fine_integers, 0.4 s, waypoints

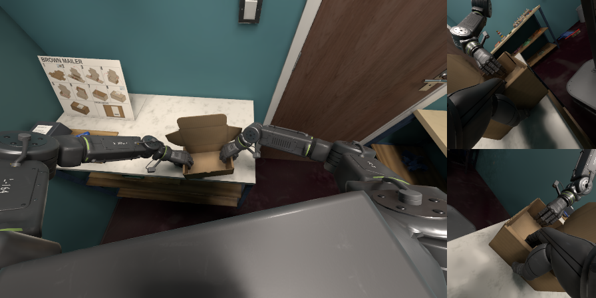R 418 -102 29, 0 -3 -100, -1 100 -3, 20, tips 13 27 103, 17 60 105, 4 60 105, -10 58 101, -23 55 92. L 431 107 14, -2 -9 -100, 17 98 -9, 3, tips 14 -34 103, 20 -50 105, 4 -50 104, -10 -49 102, -23 -49 92. Base. Camera 119 -13 668, 49 -10 -86, -19 -98 0
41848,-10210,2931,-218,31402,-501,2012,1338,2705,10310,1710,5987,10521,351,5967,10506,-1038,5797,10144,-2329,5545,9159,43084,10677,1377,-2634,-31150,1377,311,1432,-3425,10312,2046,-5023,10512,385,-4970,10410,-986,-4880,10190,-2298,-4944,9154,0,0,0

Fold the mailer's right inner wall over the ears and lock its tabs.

41841,-10767,2795,-281,31367,697,0,1536,4867,9461,1733,4120,9995,344,5195,10218,-1040,5559,10152,-2320,5503,9157,43018,10758,847,-2643,-31126,1368,0,1767,-6552,8361,1622,-2948,9516,388,-4108,10001,-950,-4458,10022,-2300,-4802,9155,-3,1,1
